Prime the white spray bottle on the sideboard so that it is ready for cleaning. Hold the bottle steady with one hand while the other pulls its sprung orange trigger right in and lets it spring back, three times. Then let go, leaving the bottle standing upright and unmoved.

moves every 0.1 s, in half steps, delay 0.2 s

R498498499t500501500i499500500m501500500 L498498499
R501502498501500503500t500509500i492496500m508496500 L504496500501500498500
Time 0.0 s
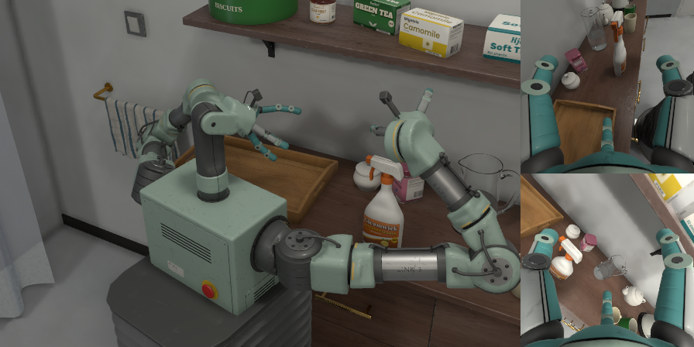C533 R579678570523538590597484482142t500418647i571541647m429541647e603704483 L510714623588544483496471404142t500582647i571459647m429459647e416737660

R505510498500498509500t500512500i490494500m510494500 L513496500502502496500
R514522498497498519500t500511500i491494500m509494500 L531494500506504492500
R525538499493496530500t500508499i491495499m509495499 L552494500509506487500
R533554501491496540500t500506500i497498500m503498500 L570494500514508482500
R539564502490496546500t500505500i497498500m503498500 L581498499517508480500
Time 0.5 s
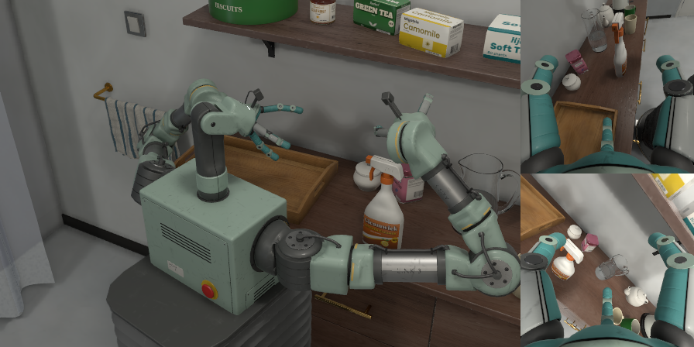C533 R580680570520540590598490482122t500431647i560534647m440534647e603707482 L512713623589543483495472404142t500582647i571459647m429459647e420738660

R540570505488496550500t500499501i494496501m506496501 L586502499520510479500
R540572505488498550500t500510502i478487500m522487500 L584506498520510479500
R537572508485498551500t500501500i499500500m501500500 L579512496522512480500
R535572507483500550500t500513499i488494499m512494499 L573518495522512480500
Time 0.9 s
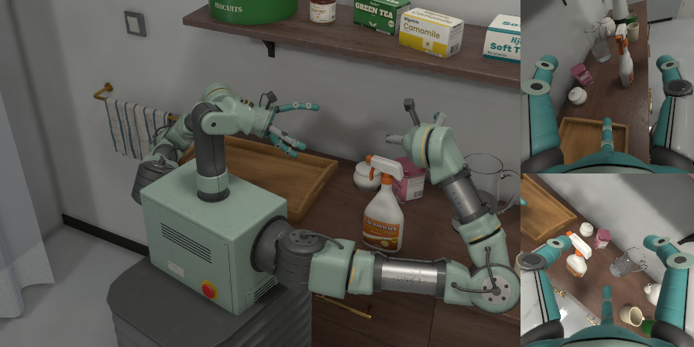C533 R587692570505549587597517485101t500437648i549528648m451528648e602716477 L527713623592534481486484402142t500582647i571459647m429459647e430742660

R534572508482500549500t500496498i510506499m490506499 L564524493523512481500
R533574510480502548500 L558528492523512481500
R532576512478502547500 L551532488525514482500
R528576515477502549500t500498500e502534521 L547536488524514483500
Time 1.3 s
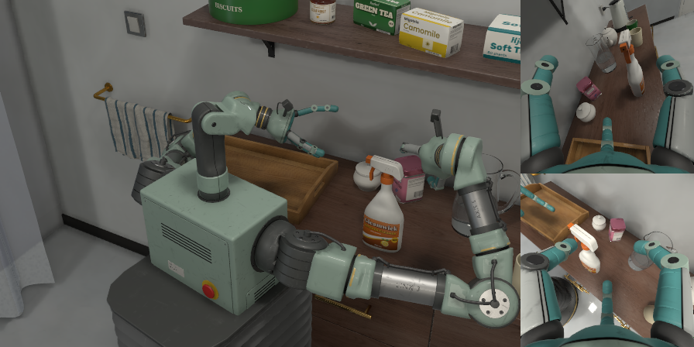C533 R593704572490557582589541482101t500439647i550529647m450529647e601722476 L539717622594526479478498402142t500582647i571459647m429459647e437749657

R527576514475502548500e504532531 L539542486523516485500
R526576516473504547500 L531544487523516485500
R522576518471504543500 L525546486523516485500
R521576520471504543500 L518548487525516486500e498536481
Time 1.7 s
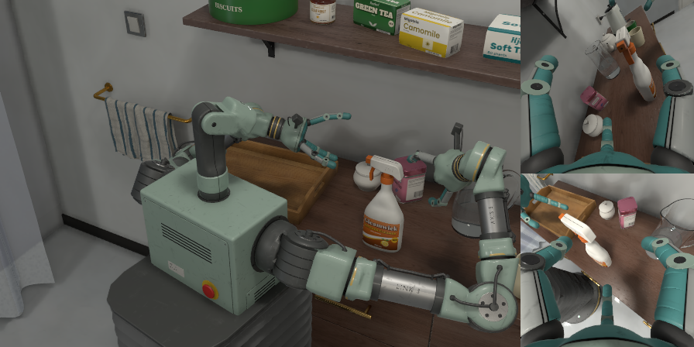C533 R597715573477562575577559476108t500437646i554531647m446531647e601727479 L546722621594522474472511405142t500582647i571459647m429459647e439755654

R519578521470504541500 L512552486524518488500
R516578522468504540500 L506554488523520490500
R512578524466506539500 L500556487522520491500
R509576527465506538500 L495558488522520491500
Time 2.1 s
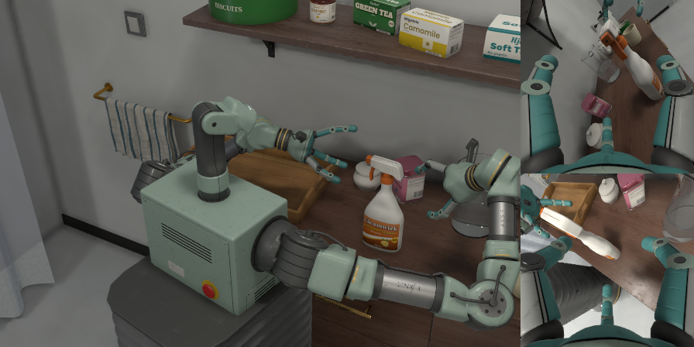C533 R600728576463566565561571464109t500437647i554531647m446531647e602731485 L549730618593519468464526410142t500582647i571459647m429459647e438760652

R502576530463506537500 L489558487522522493500
R495574531462506534500 L483558489522522493500
R490568533463506533500 L479556489521522495500
R486558531466506527500 L475550492518520496500
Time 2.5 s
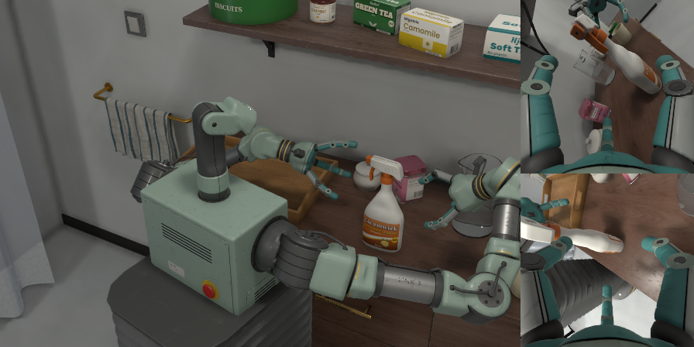C533 R602743581448568552542573446109t500437647i554531647m446531647e603733494 L548741616589520459454540420142t500582647i571459647m429459647e434762651

R484544526473504522500 L478542491515516497500
R485532520479502514500 L482530495510512498500
R487518511486502509500 L488518496507508499500
hold
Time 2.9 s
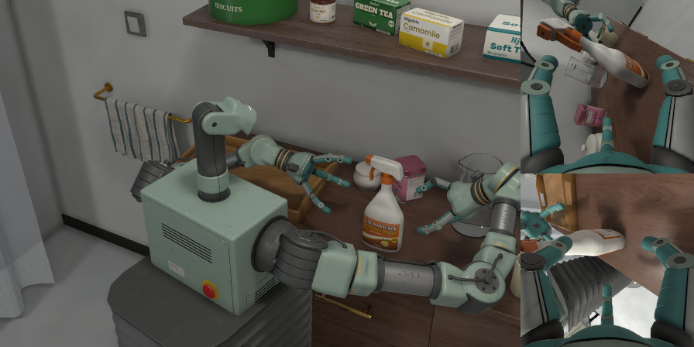C533 R600751585440568543531568434109t500437647i554531647m446531647e603734502 L545748615586521453449547428142t500582647i571459647m429459647e430763650

R495500502
R497498501500500500500
hold
hold
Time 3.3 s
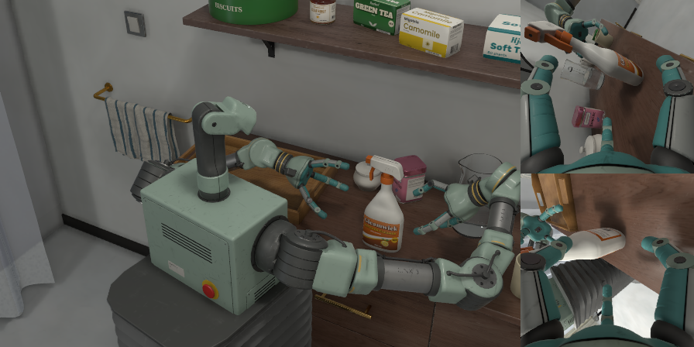C533 R599753586439568540529566431109t500437647i554531647m446531647e603734503 L544750614584522451447549431142t500582647i571459647m429459647e430763650

hold
hold
R495494497 L495496497
L495494497
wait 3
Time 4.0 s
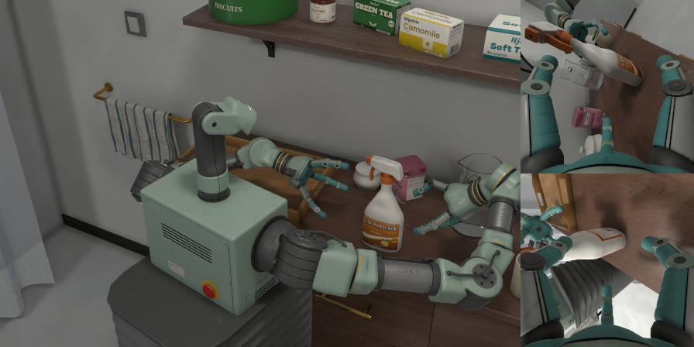C533 R599752586439568540529566431109t500437647i554531647m446531647e603734503 L544750614584523451447549431142t500582647i571459647m429459647e429763650

R496498500
R487498504499500497500 L501498498
R474500511498500495500 L505498496
R456502520496500491500 L509498491
R442506529492500489500 L515498488
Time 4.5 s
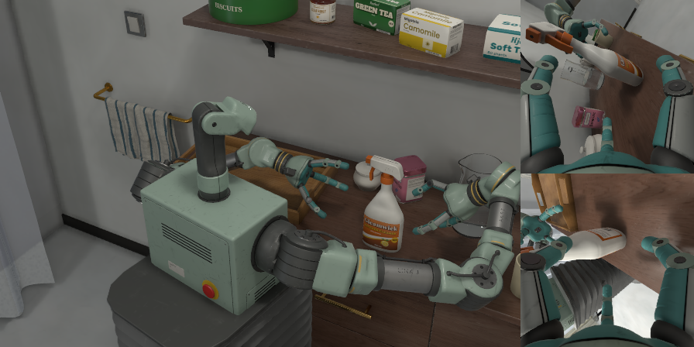C533 R597753587440569540530565430109t500437647i554531647m446531647e603735503 L545750614584523451447549431142t500582647i571459647m429459647e430763650

R432508535490500488500 L519500485
R430510536490500488500e493518539 L523500485
R430510536493500487500e491520543 L523500485
R432508532495500488500t500508500i497498500m503498500 L523500485
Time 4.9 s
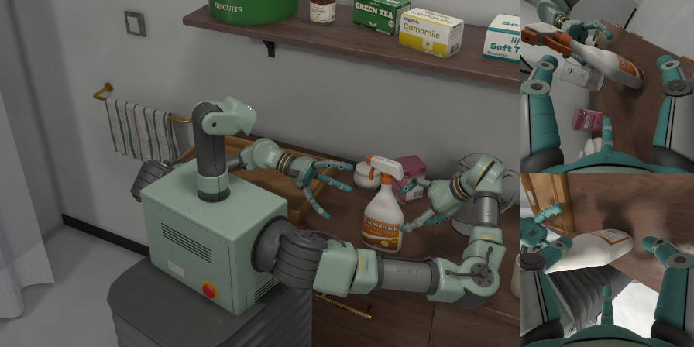C533 R587755592444575536534560427109t500437647i554531647m446531647e602737507 L548750612584522451447549431142t500582647i571459647m429459647e433763650

R438504529496500491500i496498500m504498500 L521500486
R444502525496500494500i496498500m504498500 L519500485
R457500518497500496500t500501500i496497500m504497500 L513498489
R469498513i496497500m504497500 L509498491
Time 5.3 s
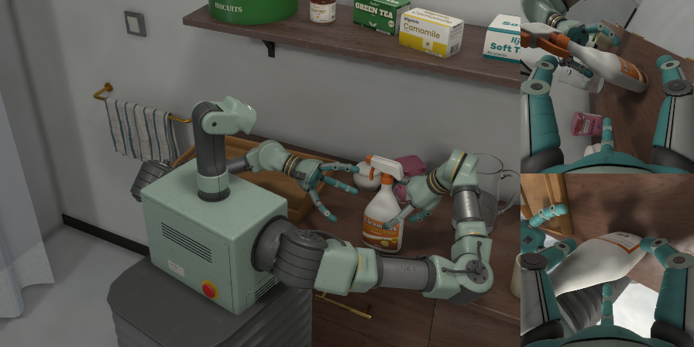C533 R579756596448578534536556426099t500445647i551529647m449529647e601739513 L551751610584523451447549431142t500582647i571459647m429459647e437764649

Rt500501500i496498500m504498500
Rt500502500
R496498500t500501500i497498500m503498500
Rt500508500i488493499m512493499
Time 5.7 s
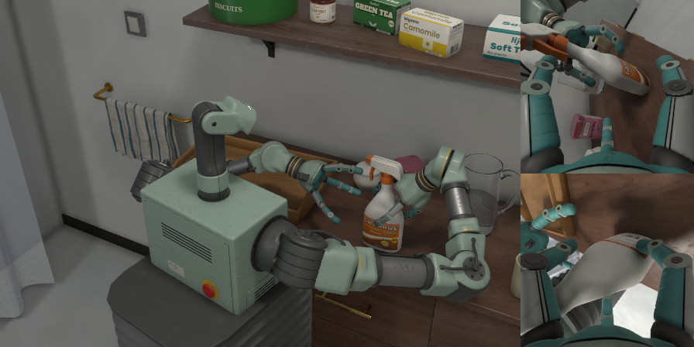C533 R575756598449579534537556426092t500445647i546527647m454527647e601740515 L553751609584522451447549431142t500582647i571459647m429459647e439764649

Rt500505500i494496500m506496500
Rt500511500i490494500m510494500
Rt500512500i501501500m504498500
Rt500512500m504498500
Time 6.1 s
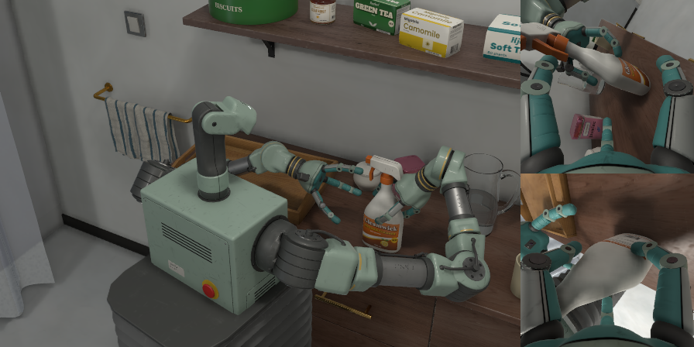C533 R575756598449579534537556426075t500452647i540523647m462522646e601740515 L553751609584522451447549431142t500582647i571459647m429459647e439764649

Rt500504499i491495498m508495498
Rt500513496i475486493m523487493
Rt500524490i462478484m536479483
Rt500528489i461479482m539478480
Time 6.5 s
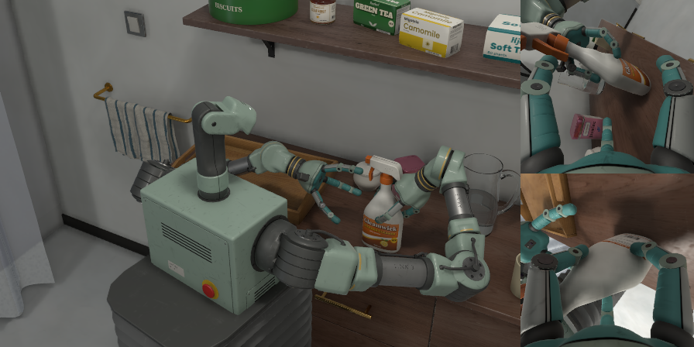C533 R575756598449579534537556426065t500461646i537521646m465520646e601740515 L553751609584522451447549431142t500582647i571459647m429459647e439764649

Ri463481484
Rt500526490i464483484
Rt500525491i465483485m538479481
Rt500524491i466484485m537480482
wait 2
R496496498499500497500 L503496495
L509496491
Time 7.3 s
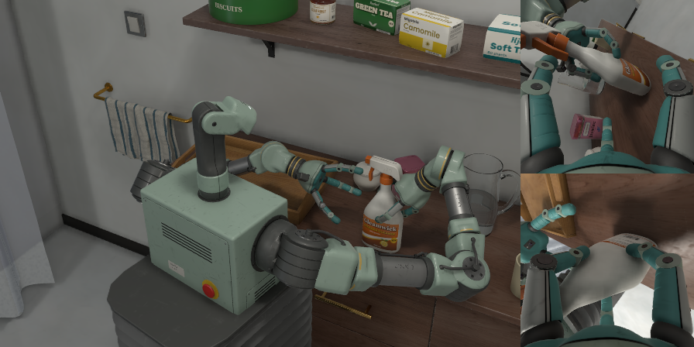C533 R575756598449579533537555425062t500463645i535519646m465519646e601740515 L553751609584522451447549431142t500582647i571459647m429459647e439764649

Rt500523492i466485486m536479482 L518496487
R498496499499500497500 L525498482
R496496500 L531498480
R496496500497500496500 L532496478
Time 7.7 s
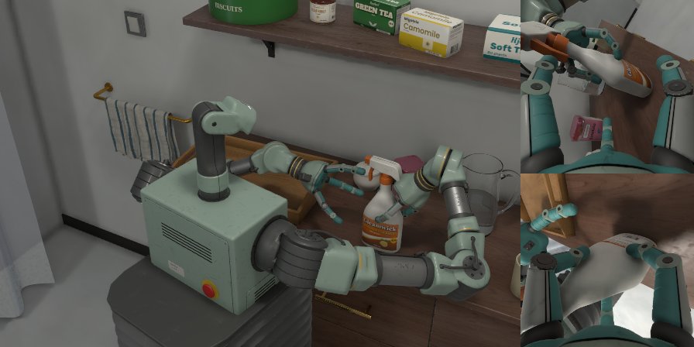C533 R575756598450580533538555425062t500463645i535519646m465519646e601739515 L555751608584523451447549431142t500582647i571459647m429459647e442764648

L529496479
R493498501497500496500 L528496476
L524498479
R489498503496500494500 L520498483i498501501
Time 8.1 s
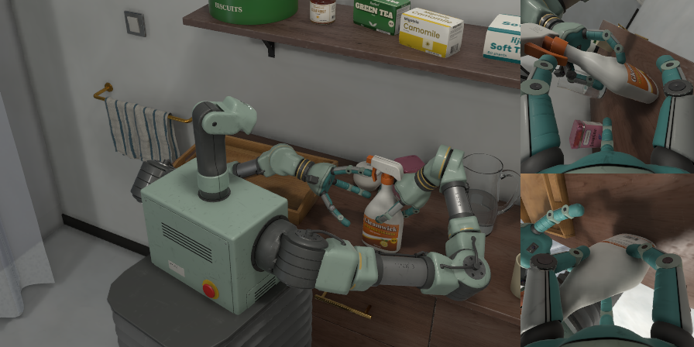C533 R575756598449579533537555425062t500463645i534520646m464518646e601739515 L560750605585521451448549430142t500582647i572458646m429459647e446765647

L514498487
Li497502502
Ri466481484m537481483 Li496502502
hold
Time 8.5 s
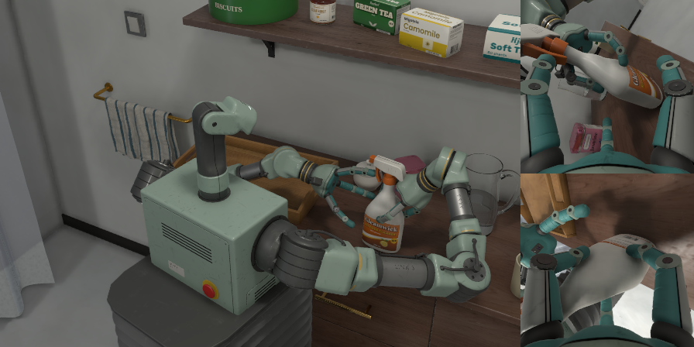C533 R576756598448578534536556426062t500463645i534520646m464518646e601740514 L562750604585519451449549430142t500582647i573458645m429459647e448766646

Li495503502
Li495503503
L501498494i494503503
L489498499
L475498510i493503503e487488511
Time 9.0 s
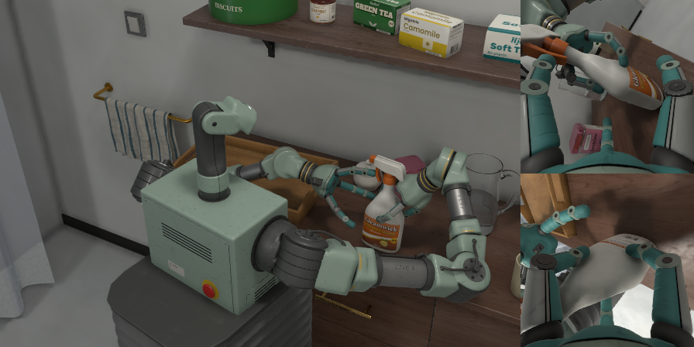C533 R576756598448578534536557426061t500463645i534519646m464518646e601740514 L562750604585519451449549430142t500582647i573458646m429459647e448767646

L461498518
L458500521i493504503
L460500520
L473500513
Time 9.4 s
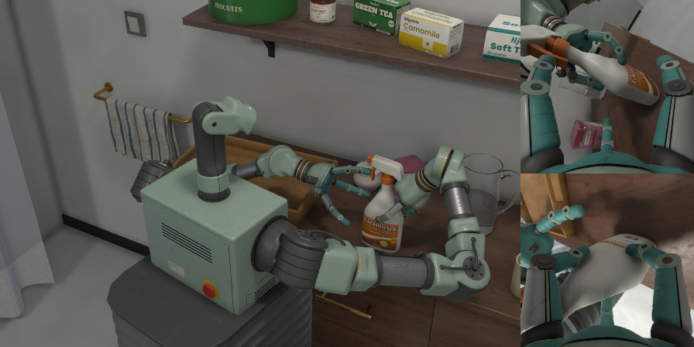C533 R574756599450580533538554425061t500463645i535518646m465519646e601739516 L556751607585521451448549430142t500582647i569460647m429459647e443766647

L488498505i501500499
L507498495i504498498
L521498486
L531498480
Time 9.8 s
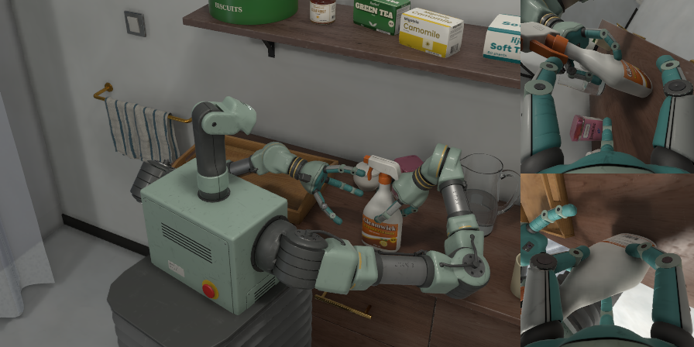C533 R574756599451581532538553424061t500463645i535518646m465519646e601739516 L555751608584522451447549431142t500582647i569460647m429459647e441765648

L535498475
L536496474
L533496474i502499500
L523494481
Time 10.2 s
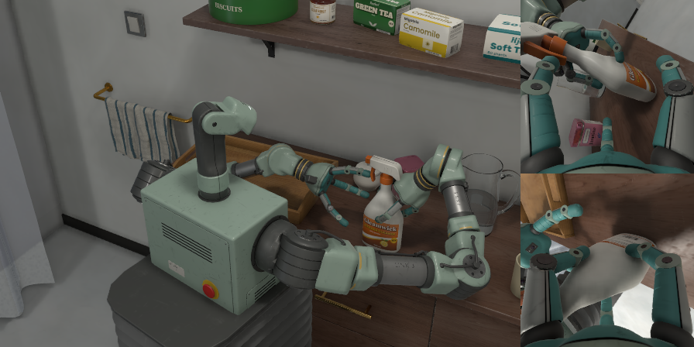C533 R575756598450580533538554425061t500463645i534518646m464519646e601739516 L559751605584522451447549430142t500582647i569460647m429459647e446766647

L515496483i503499499
Li503499499
hold
Li503499499
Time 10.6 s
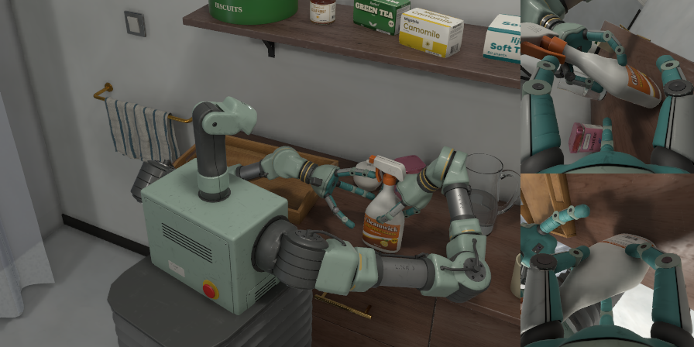C533 R576756598448578534536556426061t500463645i534518646m464518646e601740514 L561751604585519451448549430142t500582647i570459647m429459647e448767646

hold
L505494491i503499499
L495494497
L485494503
L469494513
L458494521
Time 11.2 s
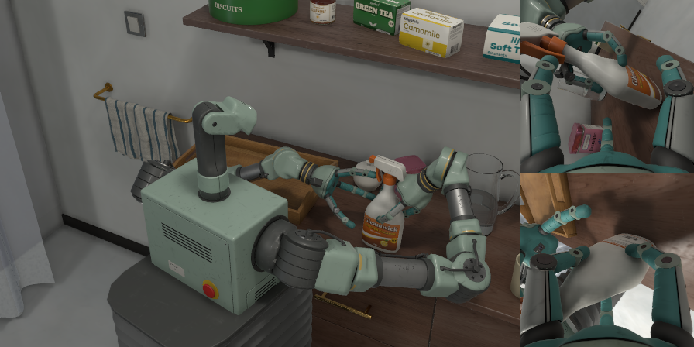C533 R576756598448578534536556426061t500463645i534518646m464518646e601740515 L561751604585519451448549430142t500582647i570459647m429459647e447767646

R490498502 L458496521
L465496516
L480496508i500499500
Ri467483485m536481483 L496498498i499500500
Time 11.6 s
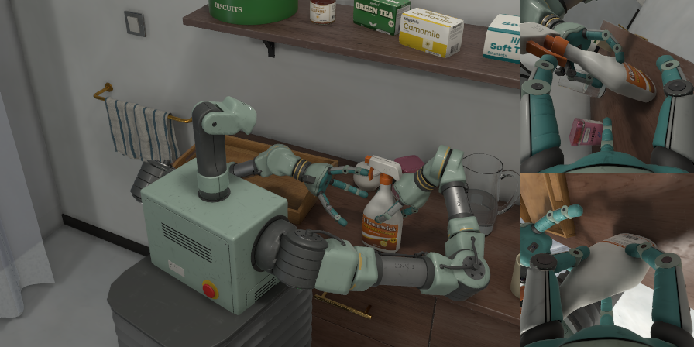C533 R574756599451581532538554425061t500463645i534518646m465519646e601739516 L555751608584522451447549430142t500582647i573458646m429459647e441765648

L514498489i498501500
L527498482
L534498477
L538496475
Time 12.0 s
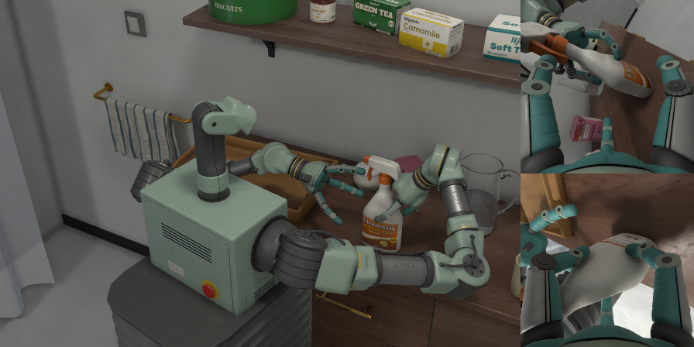C533 R574756598451581532538553424061t500463645i535518646m465519646e601739516 L555751607584522451447549431142t500582647i571459646m429459647e442764648

L533498474i500500501
L528496476i499500501
L518498482
Li498501502
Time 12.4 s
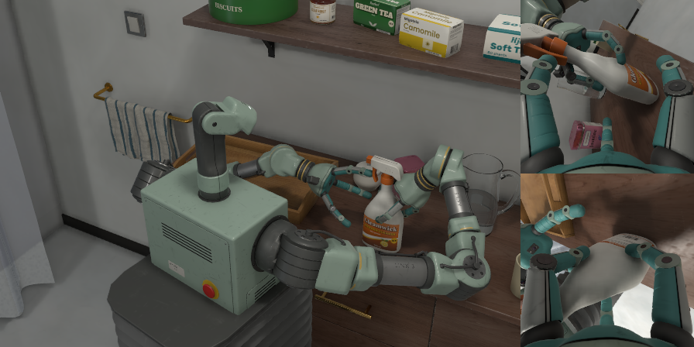C533 R575756598450580533537555425061t500463645i534518646m464519646e601739515 L560751605585521451448549430142t500582647i572458646m429459647e447766647

Li497501502
Li496502502
hold
Li495502502
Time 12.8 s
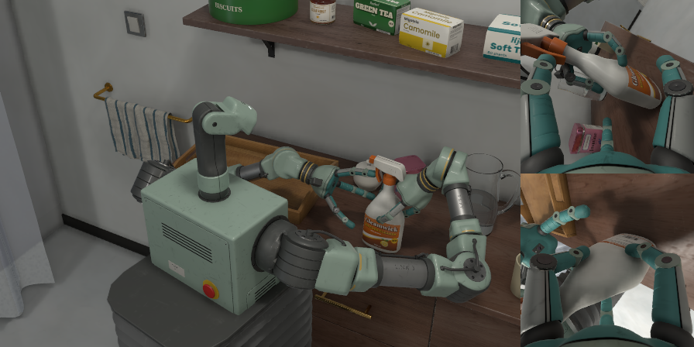C533 R576756598448578534536556426061t500463645i534518646m464519646e601740514 L561751604585519451449549430142t500582647i573458646m429459647e448767646

L500498496
R487498504496500491500 L487498503i495503502
R489498503495500493500 L470498514i495503502e480488512
R490498502496500494500 L452496523i494503502
R493498501497500496500t500516495i474487490m529485489 L447496529
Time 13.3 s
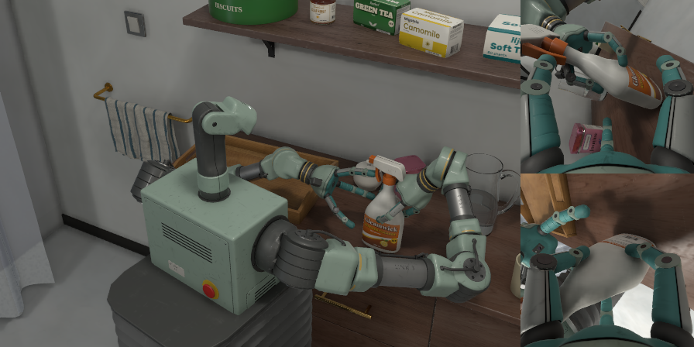C533 R575756598448579534536556426061t500463645i534518646m464519646e601740515 L560750605585519451448549430142t500582647i573458646m429459647e446766647

R496496500499500497500t500512497i479491494m523488493 L449496530i494503503
Rt500506499i489495498m512494498 L453494525i500500501
R499496497t500501500i499500500m501500500 L460494520i503499499
R499496497t500499500i501501500m499501500 L464494517
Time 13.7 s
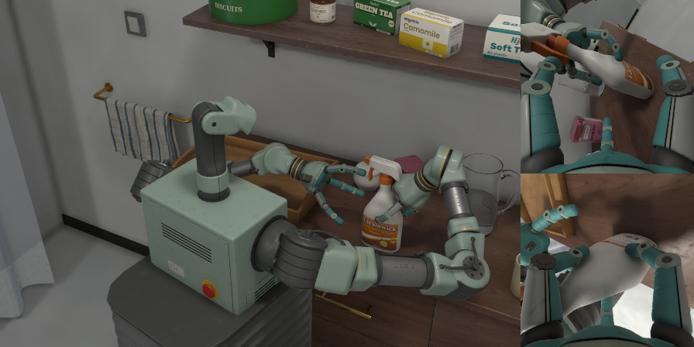C533 R575756598449580533537555425062t500462646i535517646m464519646e601740515 L552750609584522451447549431142t500582647i568460648m429459647e438764649

R501496498t500498500i502501500m498501500 L467494517i502499499
R501498498502500501500t500497500i502502500m498502500 L467494517
R503498499t500490500i507506500m493505500 L467494517
R506498496t500482500i514510500m486510500 L467492517
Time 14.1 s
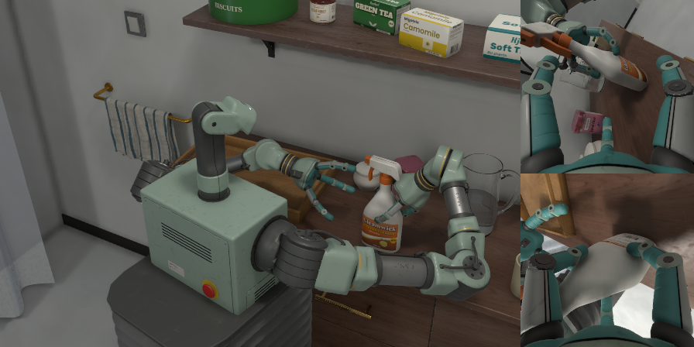C533 R575756598449580533537555425068t500459646i538519646m462520647e601739515 L547750612584522451447549431142t500582647i571459647m429459647e432763650

R512498495t500476501i519513500m481512500 L467492517
R522496489t500481501i518511500m483510500 L467492517
R534496482501500503500t500488500 L468492518
R550496472504502505500 L468492518
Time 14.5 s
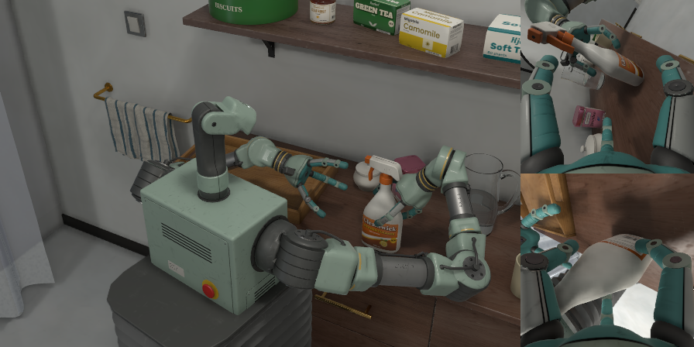C533 R576756598449579534537555425107t500438647i553530647m446531647e601739514 L542749615584522451447549431142t500582647i571459647m429459647e427762651

R564496463505502507500 L468492518
R576494453506502510500t500499500i500501500 L469494516
R583490448508500511500m500501500 L469492516
R587486446509500514500 L472492515
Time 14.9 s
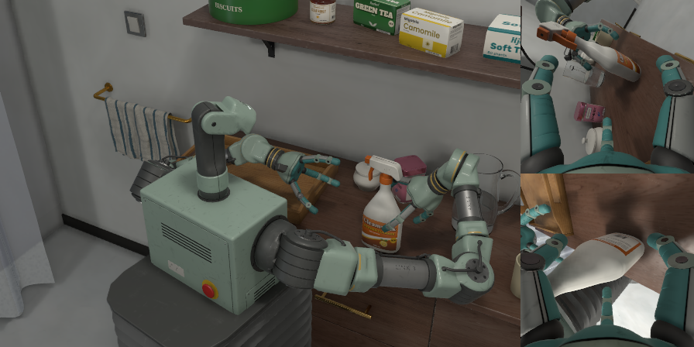C533 R586756593447577536534558426124t500430647i561535647m439535647e602737508 L537748618584523451447549431142t500582647i571459647m429459647e422760651

R587484446509502514500 L474492511
R577484452508502511500 L479494510
R560486461507502508500 L483494507
R539488473506500505500
